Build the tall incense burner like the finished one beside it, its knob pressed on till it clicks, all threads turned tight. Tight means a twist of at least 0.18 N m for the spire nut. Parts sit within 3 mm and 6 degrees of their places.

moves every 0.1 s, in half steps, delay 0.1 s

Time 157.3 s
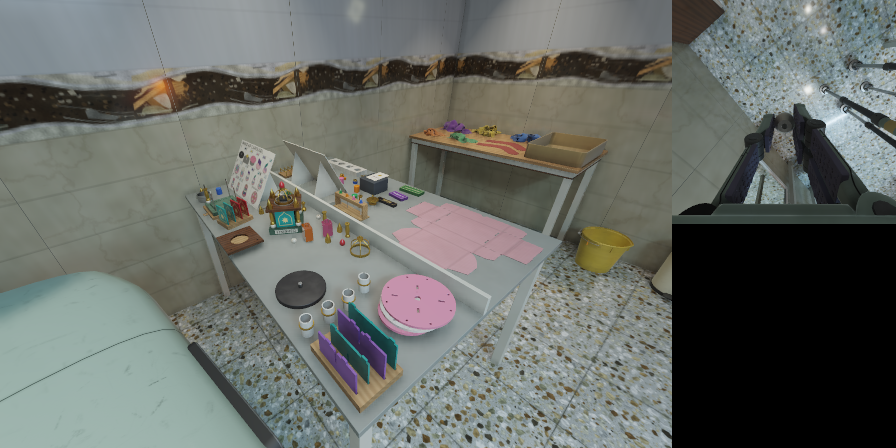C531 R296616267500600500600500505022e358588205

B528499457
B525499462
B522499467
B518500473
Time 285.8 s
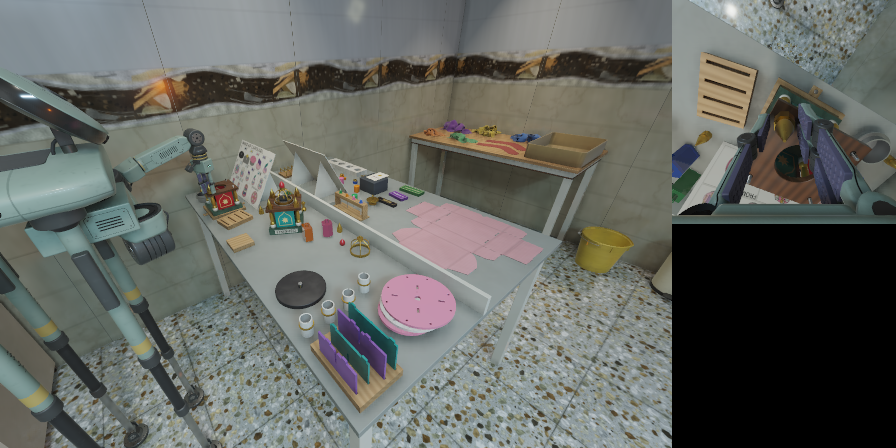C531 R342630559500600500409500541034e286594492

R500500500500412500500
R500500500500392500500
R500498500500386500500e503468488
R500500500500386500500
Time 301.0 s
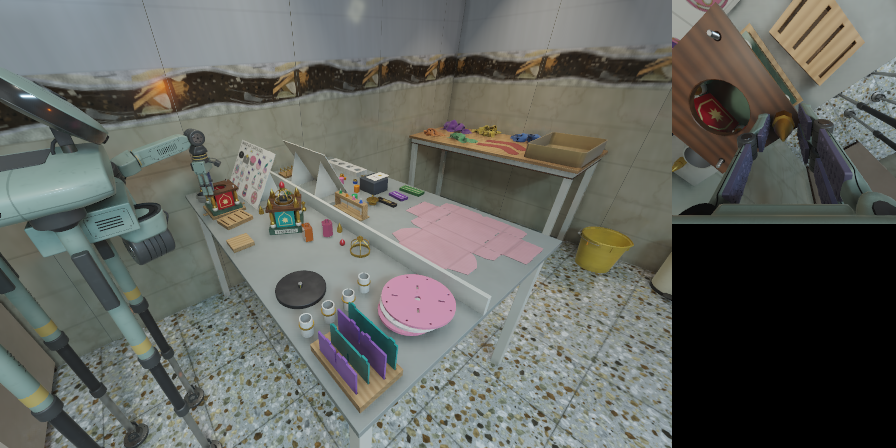C531 R342630559500600500511500401034e287586489

R500500500500384500500
R500502500500386500500e500504502
R498500500500386500500e498502500
R500500500500384498500e498502500
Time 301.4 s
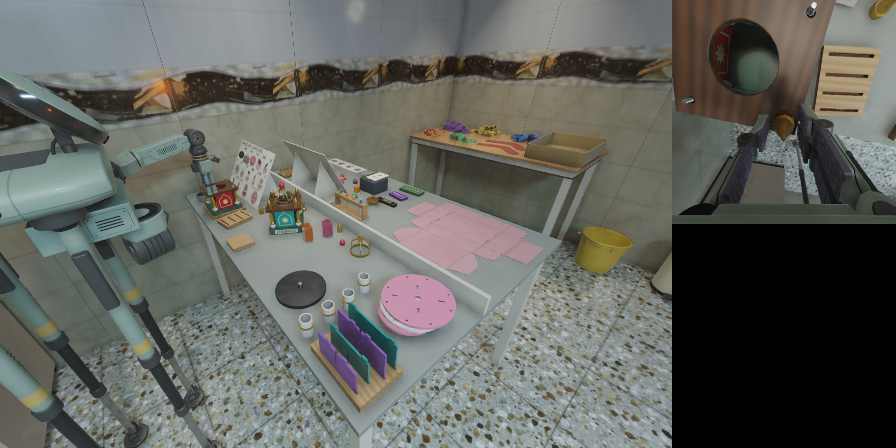C531 R342631559500600500583500444034e287585489

R500500500500386500500e500504502
R500500500500384500500
R500500500500384500500e500504502
R500498500500386500500
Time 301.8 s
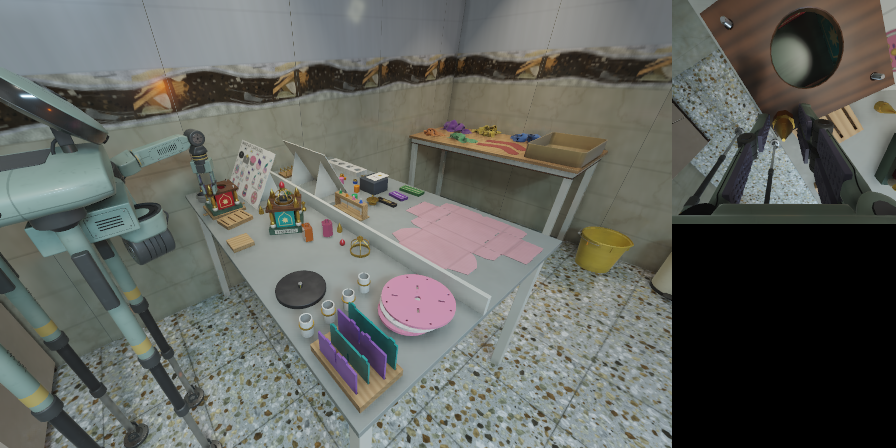C531 R342631559500600500596500526034e287585488

R502500500498386500500e502494499
R500500500500386500480e500504502
R500500500500422500500
R500500500500470500500
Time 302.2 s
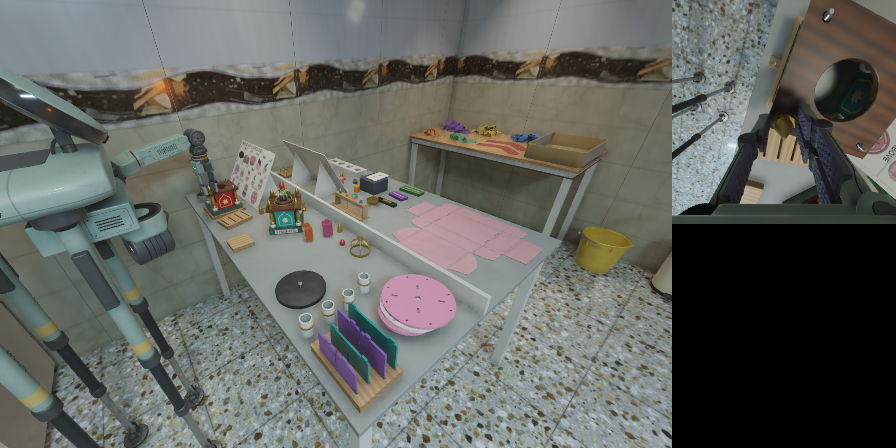C531 R342631559500600500547500588030e287585489

R500500500500494500500
hold
hold
R500500500500504500500
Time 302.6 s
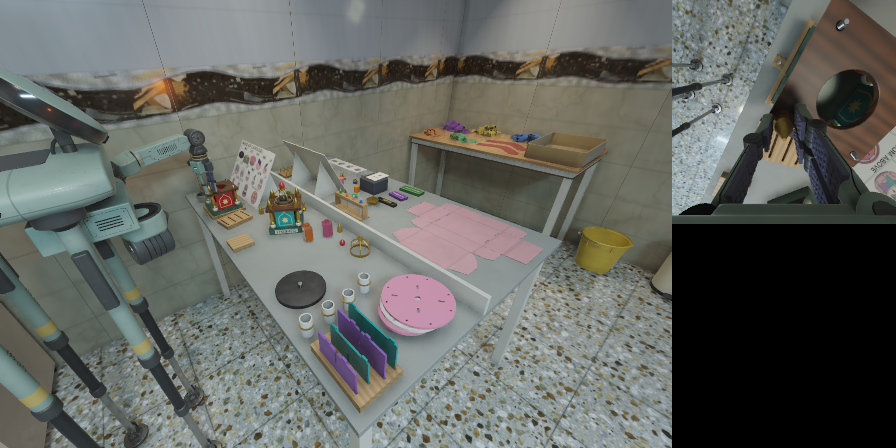C531 R342630559500600500541500591024e287585489

R500500500500538500500
R500500500500580500500
R500500500500604500500
R500500500500608500500
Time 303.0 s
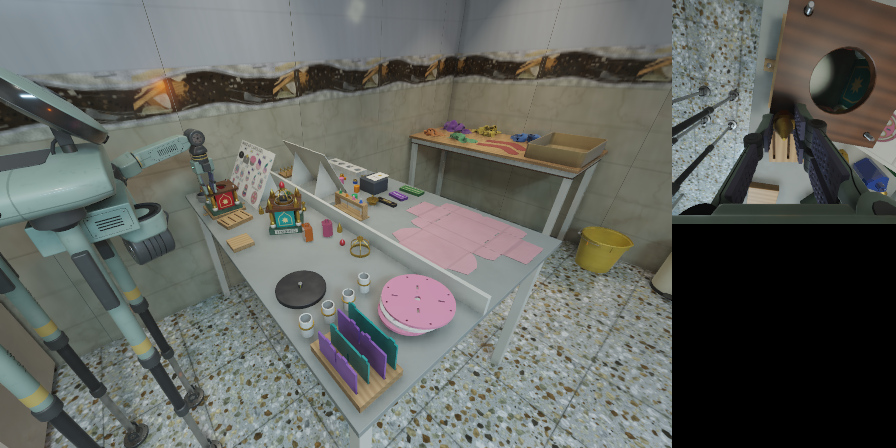C531 R342630559500600500573500569023e287588489

R500500500500612500500
R500500500500610500500e500506502
R500500500500612500500
R500500500500612500500
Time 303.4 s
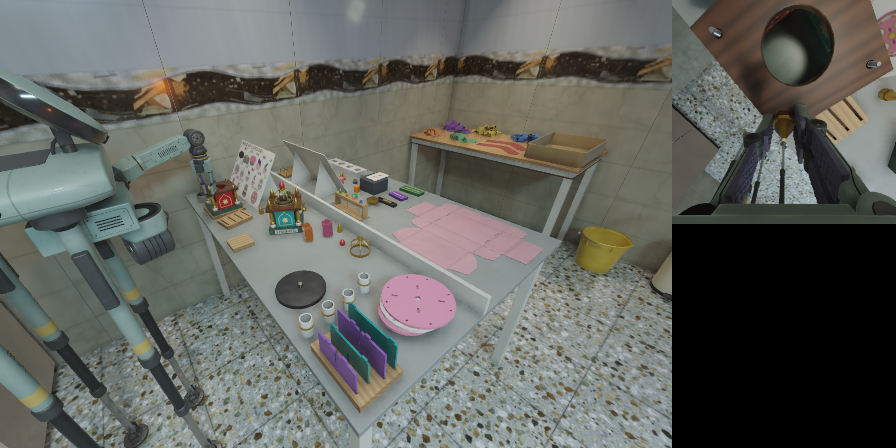C531 R342631559500600500600500492023e286591491

R500500500500610500500e500496498
R502500500500608500500e501486494
R502500500500610500500
R502500500500612500500e499498498
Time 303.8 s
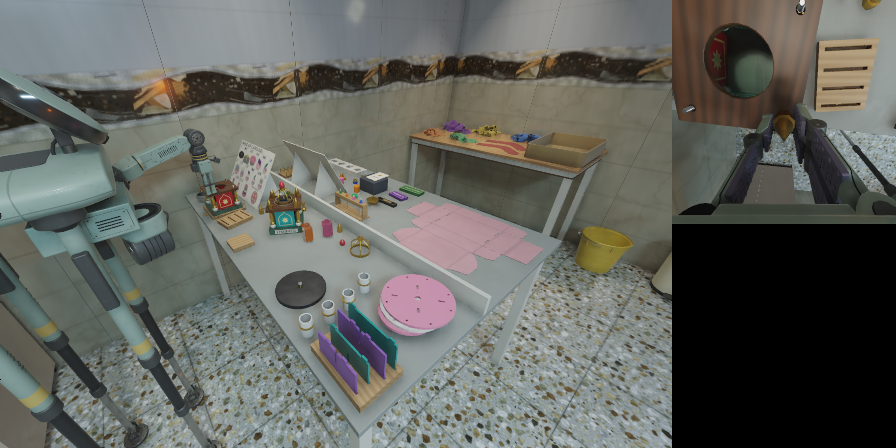C531 R342631559500600500563500422023e286591491

R502500499500612500500e499496498
R502500499500610500500
R502500499500612500500e499500498
R502500499500610500500e499494496
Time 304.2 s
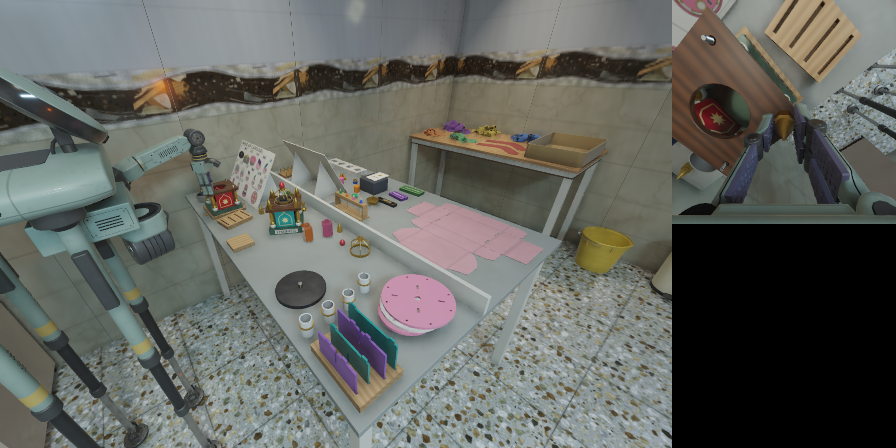C531 R342631559500600500494500400023e286593491

R502500499500598500500
R502500499500578500500
R502500499500558500500
R502500499500542498500e499494496
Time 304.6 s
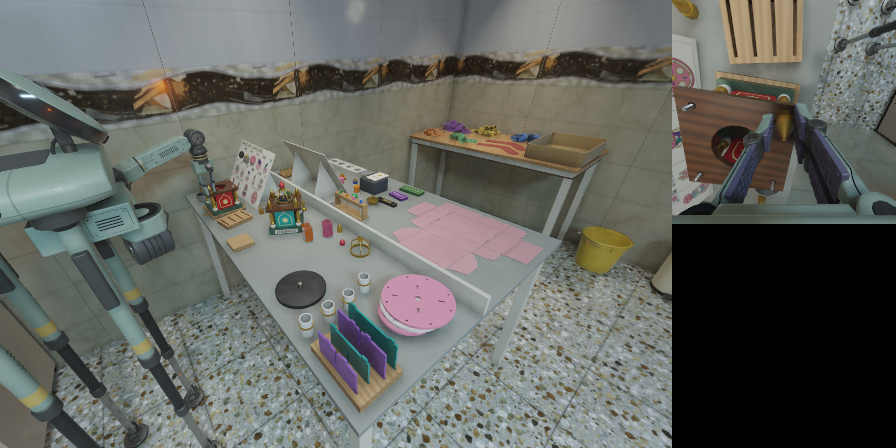C531 R342631559500600500427500432023e286593492

R502500499500532498500e500486494
R500500498500524500500e500482492
R500500498500516500500
hold
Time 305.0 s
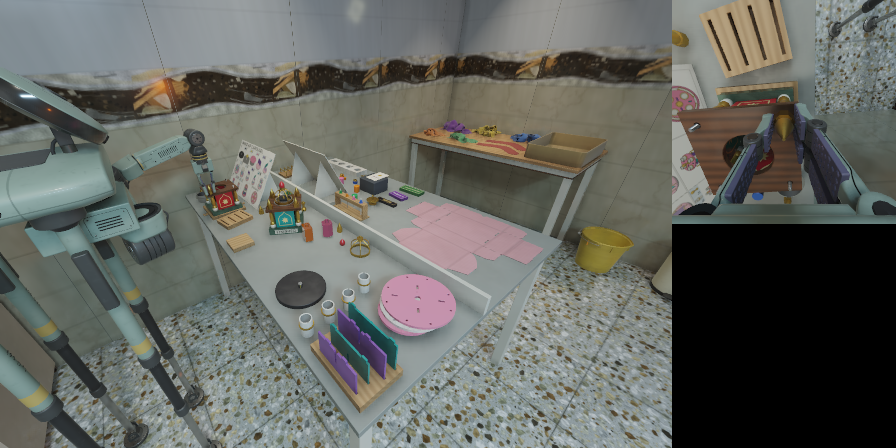C531 R342631559500600500414500448023e286591491

hold
R502500499500502500515
hold
hold
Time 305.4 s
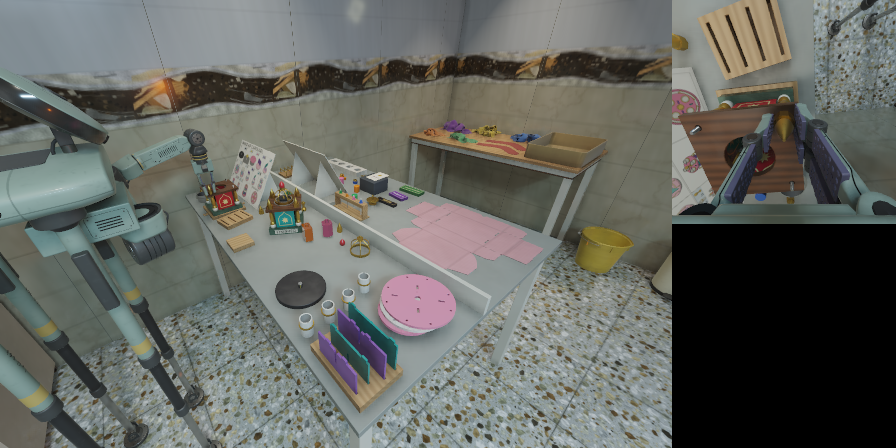C531 R342631559500600500414500450027e286590491

hold
R498498500
R500460500
R504414501500498500500
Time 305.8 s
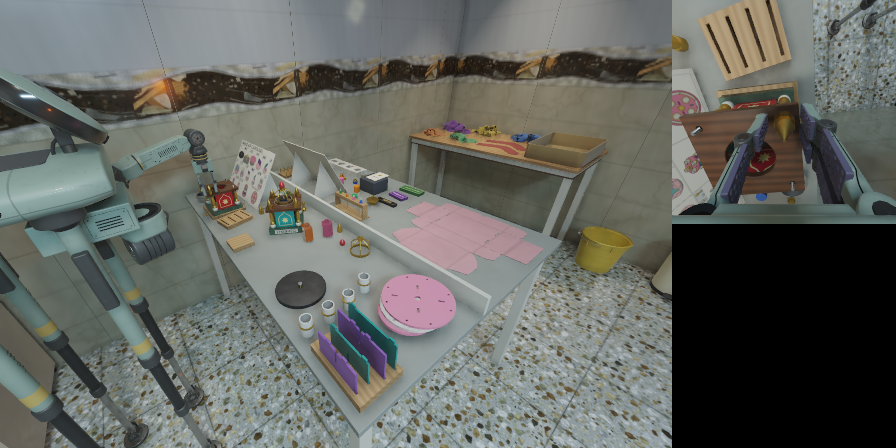C531 R342630559500600500413500450039e286591491

R524410502500490500500
R547442503500480500500e540474522
R577480505500468500500e547488535
R599514507500460500500e553504544
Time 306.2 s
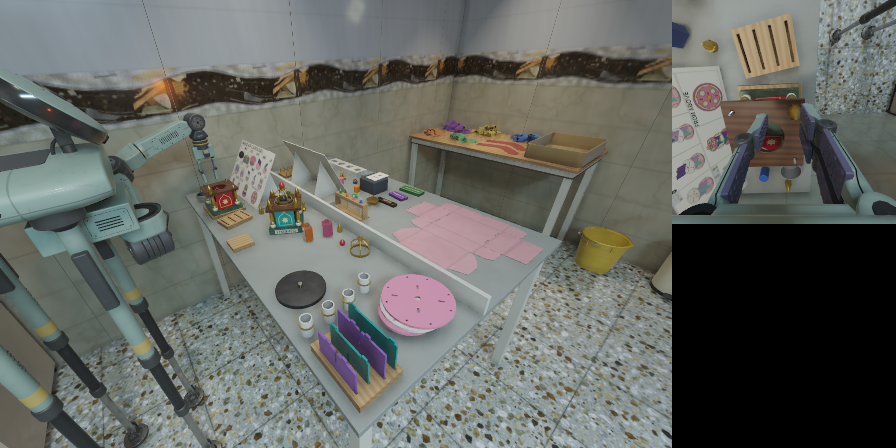C531 R349614559500600500419500441039e293583493

R613532508500454500500e560508548
R619538509500452500500
R615536508500452500500
R618536507500450498500
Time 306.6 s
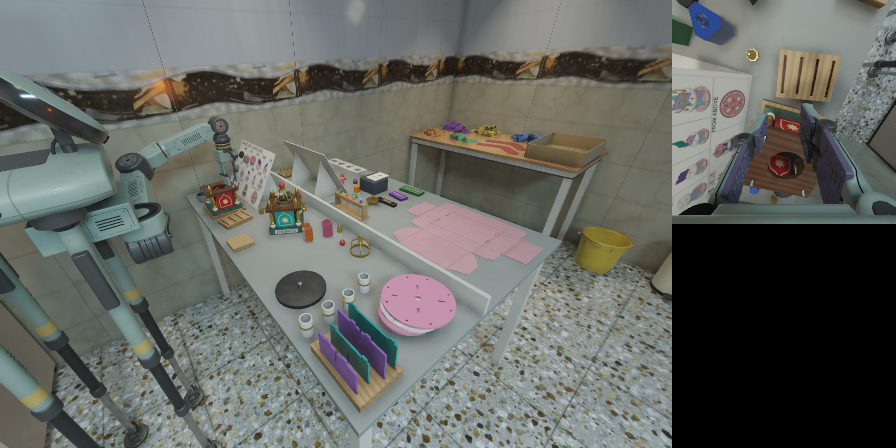C531 R374621561499600500444500417039e306584502

R606544506500456498500
R589558506500464498500
R561576505500474498500
R532588504500486498500
